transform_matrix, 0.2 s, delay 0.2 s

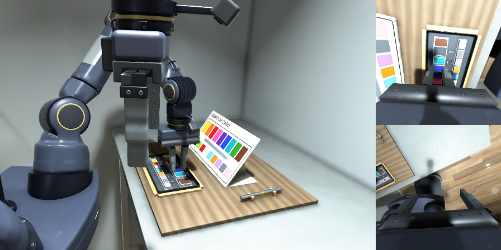R 340 -201 288, 0 0 -100, 0 -100 0, 110. L 374 204 43, 0 0 -100, -94 -34 0, 21. Base. Camera 385 -518 406, 2 95 -31, 100 -1 4
right matrix: 1.000 0.000 -0.002 0.340 0.000 -1.000 -0.001 -0.201 -0.002 0.001 -1.000 0.288; gripper: 0.110
left matrix: 0.339 -0.941 0.003 0.374 -0.941 -0.339 0.001 0.204 0.000 -0.004 -1.000 0.043; gripper: 0.021
base: 0.000 0.000 0.000

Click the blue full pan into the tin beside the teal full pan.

left matrix: 0.339 -0.941 0.003 0.374 -0.941 -0.339 0.001 0.204 0.000 -0.004 -1.000 0.031
